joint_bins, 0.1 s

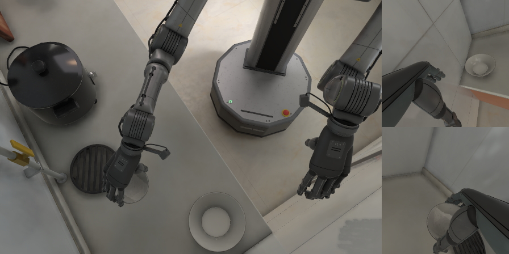R joints 41 27 71 13 -73 31, 836 -434 928, 10 9 -99, 90 -43 5, 106, tips 12 -4 149, 27 124 148, 4 117 152, -17 109 148, -34 124 122. L joints 52 -12 99 -16 -112 11, 708 38 1095, 0 0 -100, -100 0 0, 114, tips 18 13 147, 25 -124 148, 5 -124 149, -15 -125 145, -33 -123 122. Torso joints 787. Camera 945 -226 1918, -32 -7 -94, -22 98 0

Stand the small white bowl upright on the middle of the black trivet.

122 134 130 130 134 145 204 128 128 128 128 128 128 128 128 128 128 128 128 128 128 128 128 128 128 128 128 128 255 128 128 128 128 128 128 128 128 128 128 128 128 128 128 128 128
